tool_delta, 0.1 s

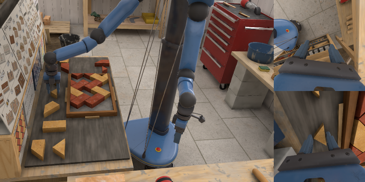R -425 921 1347, 1 100 0, 98 -1 19, 45. L 297 880 975, 0 100 0, -37 0 -93, 66. Base. Camera 971, 5 54 84, 100 -10 0

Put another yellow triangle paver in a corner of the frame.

R500500501500500500476 L500500500 B500500500
